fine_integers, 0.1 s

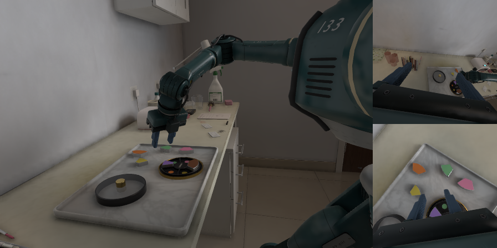R 512 -149 83, 35 -32 -88, -67 -74 0, 45. L 381 234 423, 83 -29 -47, -29 -95 8, 110. Base. Camera 242 510 332, 26 -93 -27, -96 -26 -6
51235,-14942,8345,26868,-10345,6853,4542,38116,23379,42279,25066,-3137,14779,11000,0,0,0

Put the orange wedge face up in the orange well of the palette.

54055,-15859,8345,28004,-8061,7149,4542,38130,23387,42269,25068,-3135,14776,11000,-8,2,-1
